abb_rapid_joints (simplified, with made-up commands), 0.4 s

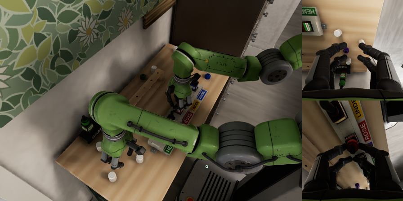R joints -34 -16 42 78 131 132 10, 386 6 87, 0 0 -100, -91 41 0, 22, tips 18 -19 146, 18 19 146, -18 8 142, -18 -8 141. L joints 21 -23 62 70 127 139 17, 425 329 139, 0 0 -100, -1 100 0, 28, tips 18 22 147, 18 -22 147, -18 -22 147, -18 22 147. Torso joints 827. Base. Camera 208 511 763, 32 -53 -78, -84 -54 2
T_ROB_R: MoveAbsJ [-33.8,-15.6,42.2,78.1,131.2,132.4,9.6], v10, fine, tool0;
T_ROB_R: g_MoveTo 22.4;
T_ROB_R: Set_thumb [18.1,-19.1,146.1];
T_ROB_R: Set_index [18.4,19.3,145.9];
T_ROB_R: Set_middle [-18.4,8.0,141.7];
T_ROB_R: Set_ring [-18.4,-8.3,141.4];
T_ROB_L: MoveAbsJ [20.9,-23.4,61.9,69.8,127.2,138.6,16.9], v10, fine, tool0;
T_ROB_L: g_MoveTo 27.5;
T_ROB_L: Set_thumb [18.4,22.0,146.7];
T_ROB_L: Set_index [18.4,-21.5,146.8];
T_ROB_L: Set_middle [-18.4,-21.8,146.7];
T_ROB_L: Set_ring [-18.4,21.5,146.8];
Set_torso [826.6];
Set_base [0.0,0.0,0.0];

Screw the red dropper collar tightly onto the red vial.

T_ROB_R: MoveAbsJ [-32.0,-12.4,36.8,81.3,130.0,134.5,42.3], v60, fine, tool0;
T_ROB_R: g_MoveTo 6.7;
T_ROB_R: Set_thumb [18.0,9.5,132.7];
T_ROB_R: Set_index [18.4,-18.9,124.7];
T_ROB_R: Set_middle [-18.4,-16.9,128.2];
T_ROB_R: Set_ring [-18.4,15.6,128.9];
T_ROB_L: g_MoveTo 27.4;
T_ROB_L: Set_thumb [18.5,22.0,146.7];
T_ROB_L: Set_index [18.4,-21.7,146.7];
T_ROB_L: Set_middle [-18.4,-22.0,146.7];
T_ROB_L: Set_ring [-18.4,21.4,146.8];
